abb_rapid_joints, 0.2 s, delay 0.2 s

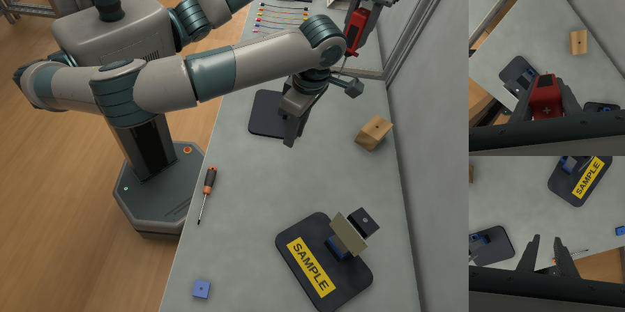R joints 116 -10 -94 57 -64 97 55, 607 162 296, 0 0 -100, 21 -98 0, 31. L joints 144 62 -116 91 -66 112 -58, 507 494 375, 0 1 -100, 100 8 0, 42. Torso joints 606. Base. Camera 847 -233 850, -43 37 -83, 64 77 1
T_ROB_R: MoveAbsJ [116.1,-9.6,-94.4,56.7,-63.5,96.6,54.5], vmax, fine, tool0;
T_ROB_R: g_MoveTo 30.8;
T_ROB_L: MoveAbsJ [144.0,61.9,-116.2,90.6,-66.4,112.1,-58.0], vmax, fine, tool0;
T_ROB_L: g_MoveTo 41.9;
Set_torso [606.2];
Set_base [0.0,0.0,0.0];

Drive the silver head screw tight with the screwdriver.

T_ROB_L: MoveAbsJ [153.7,65.2,-115.6,105.1,-56.4,115.5,-43.9], vmax, fine, tool0;
T_ROB_L: g_MoveTo 31.6;
Set_base [-0.1,0.0,0.0];
